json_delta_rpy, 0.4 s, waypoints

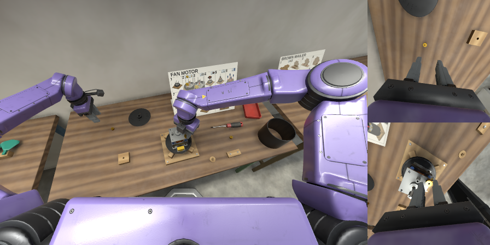R 397 -10 187, -1 0 -100, -57 -82 0, 23. L 502 451 171, 1 0 -100, -97 -26 -1, 38. Base. Head 0 57. Camera 120 1 714, 54 0 -84, 0 -100 0

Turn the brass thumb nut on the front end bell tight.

{"right": {"position": {"x": 0.1, "y": 0.0, "z": 0.6}, "rotation": {"roll": 0.3, "pitch": -0.1, "yaw": 65.8}}, "left": {"position": {"x": 0.3, "y": -0.2, "z": 0.3}, "rotation": {"roll": -0.4, "pitch": 0.4, "yaw": 0.5}}, "head": {"pan": 0.0, "tilt": -0.1}}
